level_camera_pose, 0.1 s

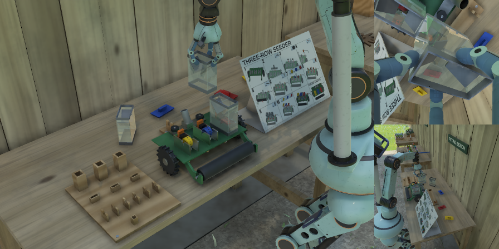R 42 722 1515, -3 99 15, -70 -13 71, 50, tips 0 -31 145, 30 17 146, -30 16 146. Base. Camera 1054, -2 55 84, 100 4 0
R511681629497599515430487571050t500500500i500500500m500500500 B500500500

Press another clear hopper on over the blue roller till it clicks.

R510683613497599514433488573035t500528487i461480476m538481477
